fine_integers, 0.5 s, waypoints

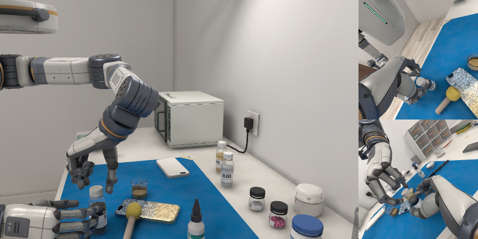R 410 94 65, 9 96 -25, 100 -9 3, 50, tips 15 14 124, 21 79 125, 4 79 125, -12 80 121, -28 82 109. L 415 128 105, -3 -1 -100, 99 16 -3, 47, tips 15 -15 125, 24 -78 125, 7 -78 125, -9 -40 66, -21 -39 60. Camera 842 -260 370, -49 84 -22, 86 50 0
41044,9370,6476,-14547,-13609,-11616,5019,1513,1419,12416,2125,7933,12536,426,7943,12487,-1243,7960,12138,-2756,8180,10948,41483,12811,10536,-20216,-23821,479,4722,1510,-1537,12474,2351,-7751,12534,651,-7766,12533,-949,-3989,6591,-2086,-3914,5977

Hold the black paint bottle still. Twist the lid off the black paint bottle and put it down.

41024,9340,6481,-14540,-13607,-11624,4986,1434,1348,12438,2131,7972,12540,430,7924,12482,-1239,8023,12139,-2782,8235,10951,41506,12870,10658,-28375,-12882,137,4740,1515,-1488,12475,2338,-7832,12553,653,-7835,12535,-957,-4027,6492,-2109,-3918,5937
